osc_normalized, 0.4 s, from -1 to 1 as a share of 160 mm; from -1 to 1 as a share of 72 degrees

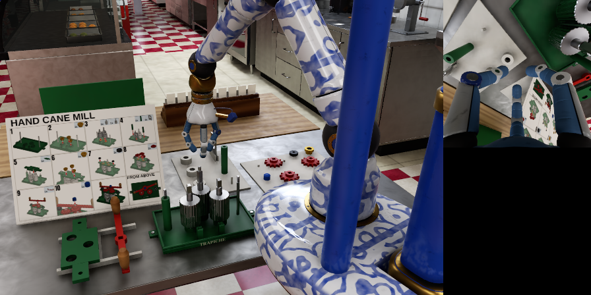R 491 101 165, 2 3 -100, -8 100 3, 34, tips 0 -25 147, 22 12 147, -22 12 147. Base. Camera -417 630 689, 75 -49 -44, -55 -83 -1

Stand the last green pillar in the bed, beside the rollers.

[0.338, -0.579, -0.045, -0.017, 0.015, 0.002, 0.52, 0.000, 0.000, 0.000, 0.000, 0.000, 0.000, 0.000, 0.000, 0.000, 0.000, 0.000, 0.000]
